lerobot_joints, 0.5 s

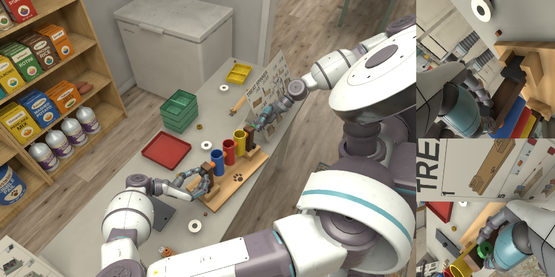R joints 68 94 -86 129 135 -19 75, 459 -259 985, 20 98 0, 34 -7 -94, 2, tips 6 42 153, 38 75 155, 9 54 89. L joints 102 49 -113 96 -22 78 -49, 528 77 982, -20 -98 0, 85 -18 49, 18, tips 21 -36 153, 33 -74 154, 9 -76 154. Torso joints 508. Base. Camera 138 541 1907, 38 -53 -76, -84 -53 -6
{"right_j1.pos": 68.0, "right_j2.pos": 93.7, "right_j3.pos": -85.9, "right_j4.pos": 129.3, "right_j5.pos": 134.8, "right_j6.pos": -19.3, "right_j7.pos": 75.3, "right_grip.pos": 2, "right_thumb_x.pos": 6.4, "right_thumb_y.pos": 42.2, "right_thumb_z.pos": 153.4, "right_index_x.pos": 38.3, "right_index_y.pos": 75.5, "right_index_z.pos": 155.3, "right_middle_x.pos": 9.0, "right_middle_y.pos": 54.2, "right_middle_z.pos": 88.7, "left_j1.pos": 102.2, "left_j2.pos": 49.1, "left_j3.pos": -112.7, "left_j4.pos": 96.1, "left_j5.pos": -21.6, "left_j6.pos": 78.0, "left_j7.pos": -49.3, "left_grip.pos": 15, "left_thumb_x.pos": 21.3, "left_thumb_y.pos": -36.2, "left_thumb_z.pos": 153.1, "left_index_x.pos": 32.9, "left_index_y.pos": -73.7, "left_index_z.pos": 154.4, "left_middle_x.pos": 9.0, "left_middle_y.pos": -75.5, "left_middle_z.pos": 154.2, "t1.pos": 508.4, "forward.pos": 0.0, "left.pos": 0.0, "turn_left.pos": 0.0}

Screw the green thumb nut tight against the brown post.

{"right_j1.pos": 68.1, "right_j2.pos": 93.7, "right_j3.pos": -85.9, "right_j4.pos": 129.3, "right_j5.pos": 134.8, "right_j6.pos": -19.3, "right_j7.pos": 75.4, "right_grip.pos": 0, "right_thumb_x.pos": 23.6, "right_thumb_y.pos": 47.6, "right_thumb_z.pos": 150.2, "right_index_x.pos": 24.6, "right_index_y.pos": 70.1, "right_index_z.pos": 152.3, "right_middle_x.pos": 9.0, "right_middle_y.pos": 54.2, "right_middle_z.pos": 88.8, "left_j1.pos": 102.2, "left_j2.pos": 49.1, "left_j3.pos": -112.7, "left_j4.pos": 96.1, "left_j5.pos": -21.6, "left_j6.pos": 77.9, "left_j7.pos": -49.3, "left_grip.pos": 3, "left_thumb_x.pos": 21.6, "left_thumb_y.pos": -56.2, "left_thumb_z.pos": 147.1, "left_index_x.pos": 30.9, "left_index_y.pos": -62.5, "left_index_z.pos": 150.4, "left_middle_x.pos": 8.8, "left_middle_y.pos": -66.4, "left_middle_z.pos": 150.2, "t1.pos": 508.5, "forward.pos": 0.1, "left.pos": 0.2, "turn_left.pos": 0.0}
